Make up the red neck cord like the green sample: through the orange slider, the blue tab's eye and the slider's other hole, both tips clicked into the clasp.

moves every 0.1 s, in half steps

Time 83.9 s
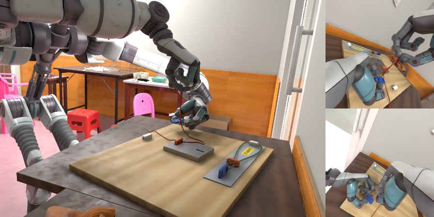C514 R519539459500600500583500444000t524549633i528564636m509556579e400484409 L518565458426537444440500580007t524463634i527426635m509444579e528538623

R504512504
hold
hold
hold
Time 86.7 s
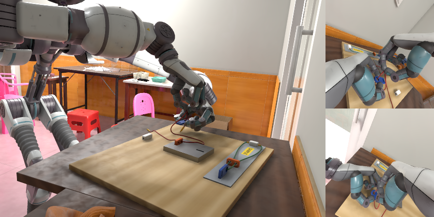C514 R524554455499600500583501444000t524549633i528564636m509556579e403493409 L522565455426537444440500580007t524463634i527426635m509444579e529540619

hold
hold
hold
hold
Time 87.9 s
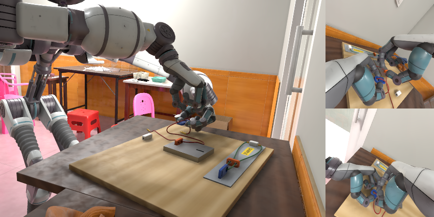C514 R524554455500600500583500444004t524540633i526577636m508554591e403493409 L522565455426537444440500580007t524463634i527426635m509444579e529540619

Rt500499500m500501503
hold
R496488504e498488500 L502500498
R489470507e494474500 L504498496
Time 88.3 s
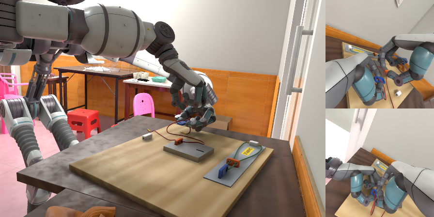C514 R524553455500600500583500444006t524540633i526577636m509555593e403492409 L523565455426537444440500580007t524463634i527426635m509444579e529540619

R479458511500490500500 L506498494
R469462510500474500500 L506496494
R459474507500460500500 L506498494
R454478503502450500500 L509498493
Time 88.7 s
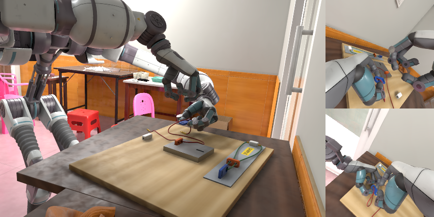C514 R518546457500600499590500457005t524540633i526577636m509555593e396489406 L524565454426537444440500580007t524463634i527426635m509444579e529540618

R450480504502444502500e430500471 L509498493
R452482504502446502500e436502475 L509498493
R460484505502454500500e443500480
R470488504502464500500e461502487
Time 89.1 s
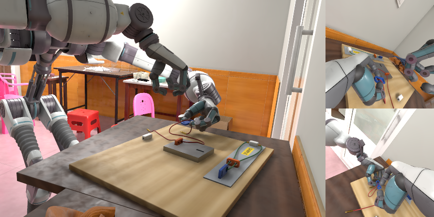C514 R509542458500600499600500492005t524540633i526577636m509555593e384489401 L525564452426537444440500580007t524463634i527426635m509444579e529540616

R482494503502470502500e473508490 L504486494504498494500
R492500501502470502500e486514495 L511466489513496485500e521440489
R498504500502462502500e492518495 L515446481520494475500e525424482
R500504498502450500500 L516440477524492472500e524426476
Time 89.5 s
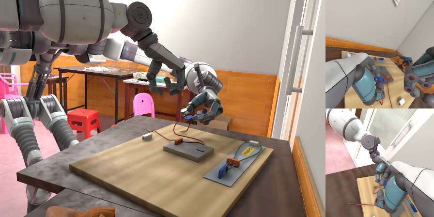C514 R506542459499600499598501519005t524540633i526577636m509555593e380491400 L528557450432550446437500578007t524463634i527426635m509444579e532532614

R502502498502442500500 L524438472522490474500
R500506498502440502500 L533446466520488475500
R502506500502440502500 L543468459511490485500
R502506500502442500500e527530508 L552490454500492500500
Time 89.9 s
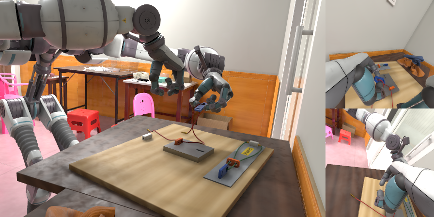C514 R506543458500600500582500558005t524540633i526577636m509555593e382498400 L535548442444564448432500574007t524463634i527426636m509444579e536520606

R510508501500454500500 L557516454491494511500
R518512499500470500500 L555526456485496515500
R528516498500486502500 L551534460481498517500
R534518494 L547542463478498520500
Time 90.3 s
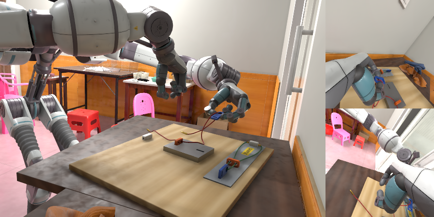C514 R510545458500600500570500572005t524540633i526577636m509555593e388502402 L546553433438552441431500572007t524463634i527426636m509444579e535529597

R541518493 L541544467478498520500
R543520493 L536540473481498519500
R543520493 L525526482487498513500e484552475
R540520495e531506514 L511514493e493522489
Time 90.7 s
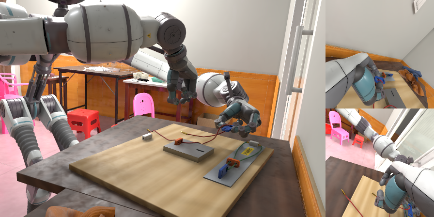C514 R519550456499600500570500572005t524540633i526577636m509555593e396505405 L552560428433538436431500572007t524463634i527426636m509444579e530544590

R537522493e529506514 Le500502500
R535522493e527508514
R531530488e521514512
R529532486
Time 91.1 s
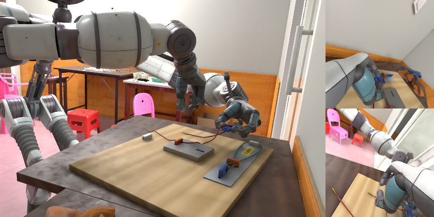C514 R525555455499600500570501572005t524540633i526577636m509555593e402506408 L552560429434538435430500572007t524463634i527426636m509444579e530544590

R525532484
R521530485
R519530485
R519530485
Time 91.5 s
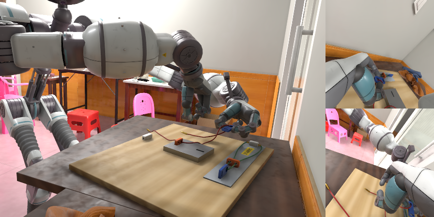C514 R530561451499600500570500572005t524540633i526577636m509555593e405510410 L552560428434538435430500572007t524463634i527426636m509444579e530544590

R515524489
hold
hold
hold
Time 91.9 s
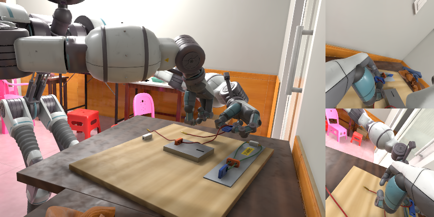C514 R531563450499600500570500572005t524540633i526577636m509555593e406512411 L552560428434538435430500572007t524463634i527426636m509444579e530544590

hold
hold
R492512505500506498500
R481522513500516498500e473498484
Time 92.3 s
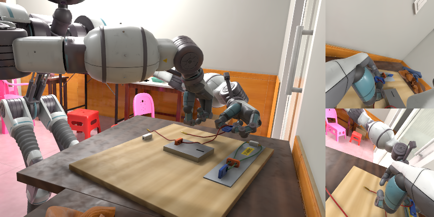C514 R530565451500600500572500570005t524540633i526577636m509555593e405512410 L552560428434538435430500572007t524463634i527426636m509444579e530544590

R473532518500524500500
R470534520500526500500
R477536518500520500500
R485532509500512500500
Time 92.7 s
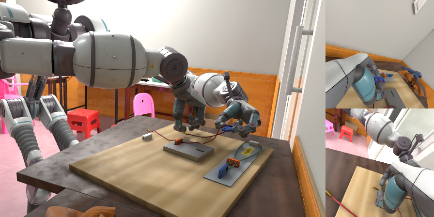C514 R525571455500600500582501558005t524540633i526577636m509555593e399512407 L552560428434538435430500572007t524463634i527426636m509444579e530544590

R496524504
R498520502
hold
R498508500
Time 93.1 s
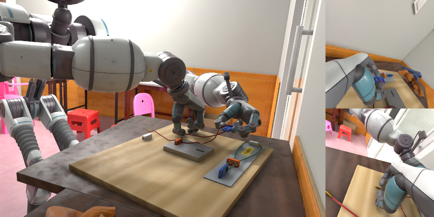C514 R525574455500600500582500557005t524540633i526576635m509555593e398514407 L552560429434538435430500572007t524463634i527426636m509444579e530544590

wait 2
R500504500t500502500i500500501
R500502500t500505500i500496501
Rt500505500
Rt500504500i500496501
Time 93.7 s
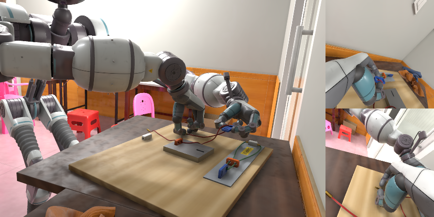C514 R525574455500600500582500557001t524543633i527574635m509555593e398514407 L552560429434538435430500572007t524463634i527426636m509444579e530544590

R498502498t500503500i500496501
Rt500503500i500496501
Rt500504500i500495500
Rt500504500i500496500
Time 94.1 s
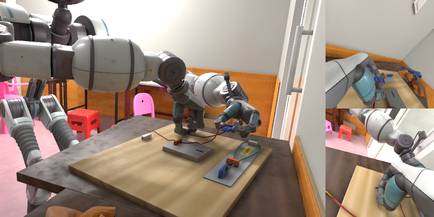C514 R525574455500600500582500557000t524548634i527568635m509555593e398514407 L552560428434538435430500572007t524463634i527426636m509444579e530544590

Rt500504500i500497500
R500502498t500501499i500499499m500500499
R498494496t501503497i501497498m500500496
R498484494t501504497i501495497e496486498
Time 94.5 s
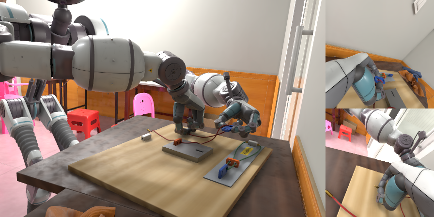C514 R525574455499600500582501557000t524549633i527567635m509555591e398514407 L552560428434538435430500572007t524463634i527426636m509444579e530544590

R499474492t501502498i501497498m500500496e494480496
R498474494t500503498i500496498m500500496
R498486496m500500496
Rt500503499m500500496
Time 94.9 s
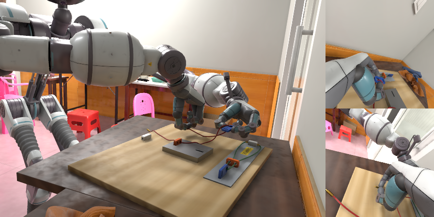C514 R524569454500600500582500557000t524548633i528567635m509555587e397511406 L552560429434538435430500572007t524463634i527426636m509444579e530544590

hold
Rm500500496
hold
hold
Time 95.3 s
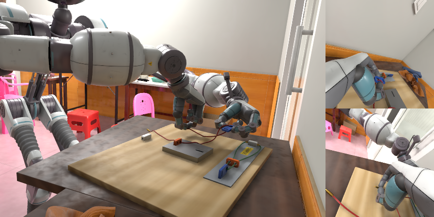C514 R524569454500600500582500557000t524548633i528567635m509555581e397511406 L552560428434538435430500572007t524463634i527426636m509444579e530544590

R506496496t500502499i500498499
R511494491t500501500i500499500m500500501
R515490489t500499500i500501500
R517490487
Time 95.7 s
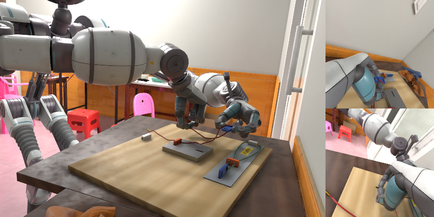C514 R526568452499600500582500557000t524548633i527567636m509555582e398511407 L552560428434538435430500572007t524463634i527426636m509444579e530544590

R517490489t500498500i500502500m500500501
R515492489t500496500i499505500m500500504
Rt500493500i499508500m500500507
R504498498t500492500i499508500m500500507
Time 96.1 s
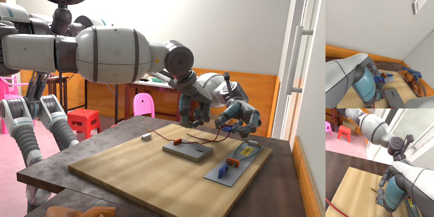C514 R529566450499600500582500557000t524544633i527573635m509555586e400511408 L552560428434538435430500572007t524463634i527426636m509444579e530544590

Rm500500506
hold
Ri500501500m500500502
hold
Rm500500501
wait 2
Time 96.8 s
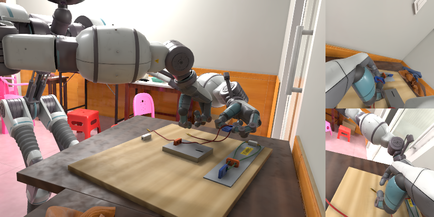C514 R529566450500600500582500557008t524538633i526578636m509554592e401511408 L552560428434538435430500572007t524463634i527426636m509444579e530544590

R498506500500508500500
R496512500500518500500
R494518502500526500500e481488491
R492520503500528498500e483488491
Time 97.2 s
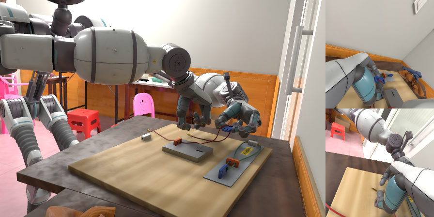C514 R529568450499600500587501550008t524538633i526578636m509554593e399510407 L552560428434538435430500572007t524463634i527426636m509444579e530544590

R494524504500522498500e486496493
R496526502500512500500e492506497
R500524500500506500500e498508500
R500518500e500506500
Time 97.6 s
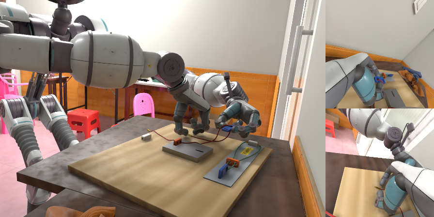C514 R528573451500600500593500538008t524538633i526578636m509554593e397510406 L552560428434538435430500572007t524463634i527426636m509444579e530544590

R500512500
hold
hold
hold
Ri499502501
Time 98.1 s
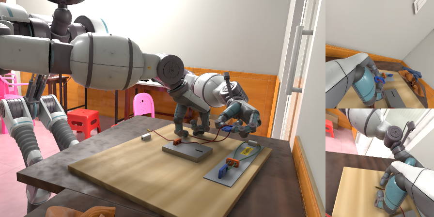C514 R528574451500600500593500537007t524538633i526577634m509554593e397510406 L552560428434538435430500572007t524463634i527426636m509444579e530544590

R498504500t500503500i500498501
R498500500t500505500i500496501
hold
Rt500504500i500495500
Rt500503500i501495500
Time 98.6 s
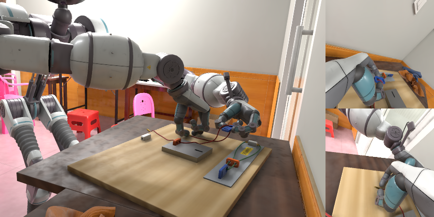C514 R528574451500600500593500538000t524543633i527573635m509554593e397510406 L552560428434538435430500572007t524463634i527426636m509444579e530544590

R500500500t500503500i500495500
Rt500503500i500496500
Rt500504500i500496500
Rt500504500
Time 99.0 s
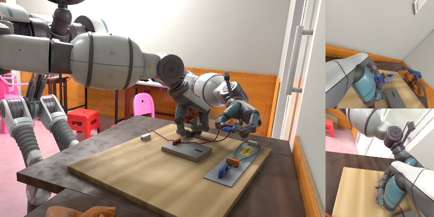C514 R528574451500600500593500538000t524546633i527568635m509554593e397510406 L552560428434538435430500572007t524463634i527426636m509444579e530544590

Rt500504500
R500496498t500500499i500499499
R498488496t501502498i501497498m500500497
R496478494t501504497i501495497m500499496
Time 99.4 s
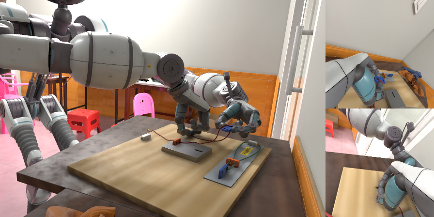C514 R527573450500600500593500538000t524548633i528567635m509555592e397510406 L552560428434538435430500572007t524463634i527426636m509444579e530544590

R496474494m500500496
R498478494i501495498m500500496
Rm500500496
Ri501495497m500500496
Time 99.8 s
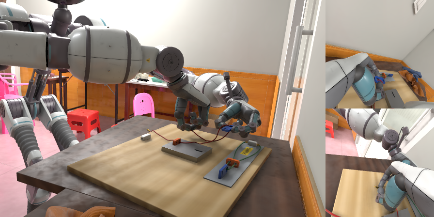C514 R527569449500600500593500538000t525548633i528566635m509554586e396508405 L552560428434538435430500572007t524463634i527426636m509444579e530544590

Rm500500496
hold
R498498500500498500500m500500496 L500500498
R494482494500494500500 L497502492
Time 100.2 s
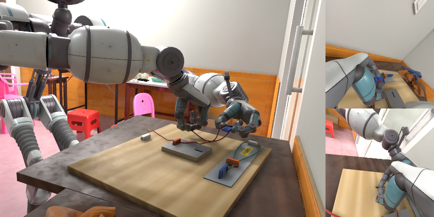C514 R527569449500600500593500538000t524548633i528566635m509554582e396508405 L552560428434538435430500572007t524463634i527426636m509444579e530544590

R489468485502488502500 L489506485498496500500
R475466462502480502500m500501498e479494490 L485508479498494500500
R462480437504474502500e469508488 L484510479500494500500
R468492415504470502500e473514490 L486508477500496500500
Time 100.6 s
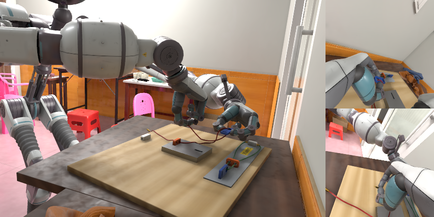C514 R522563442499600501587500549000t524548633i528566635m509555579e392508403 L550561425436537433428500570007t524463634i527426636m509444579e530544588

R483498405504470504500 L486508477500494500500
R499500406504470504500 L486512477
R506500412504472504500 L489508479500494500500
R511510429502476502500 L487510479500494500500e505482486
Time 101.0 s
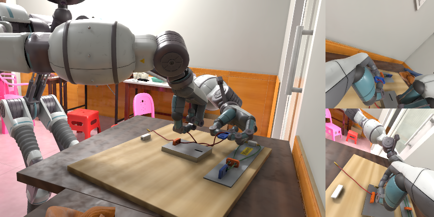C514 R520563426497600503576500565000t524548633i528566635m509555578e394512404 L547563421437537431426500568007t524463634i527426636m509444579e530544586

R514522449500482502500 L487506479500494500500
R506528474500488502500 L491504485
R496528494500494502500
R494518504
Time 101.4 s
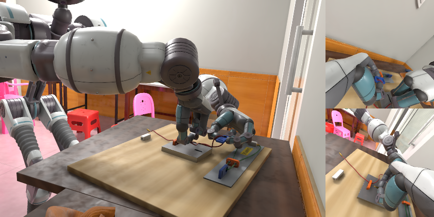C514 R521568417496600504568500573000t524548633i528566635m509555578e399515407 L545564417440537429424500565007t524463634i527426636m509444579e531541584

hold
R498500502498500500500
hold
L500502500
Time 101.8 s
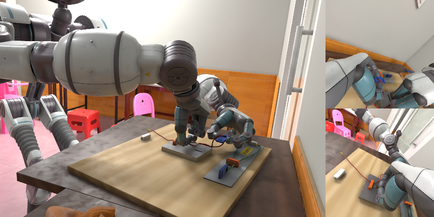C514 R520569418496600503568501573000t524548633i528566635m509555578e398515407 L545564417440537430424500565007t524463634i527426636m509444579e531541584

hold
hold
hold
R498506498
R496510498
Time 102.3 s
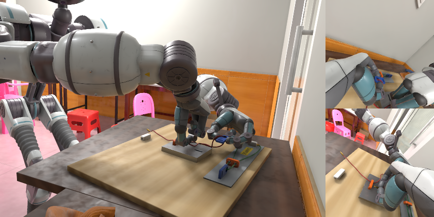C514 R520569418496600503568501573000t524548633i528566635m509555578e398515407 L545564417440537430424500565007t524463634i527426636m509444579e531541584

R496510498
hold
hold
R500498500
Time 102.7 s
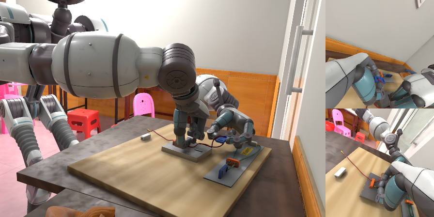C514 R520570417496600503568501573000t524548633i528566635m509555578e398516407 L545564417440537430424500565007t524463634i527426636m509444579e531541584

hold
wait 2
R498502500
R496502502
R494502504e494494496
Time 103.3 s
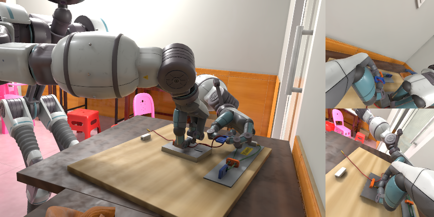C514 R520570417496600503568501573000t524548633i528566635m509555578e397516407 L545564417440537430424500565007t524463634i527426636m509444579e531541584

R492500505
R489498507
R489500507
R489500507
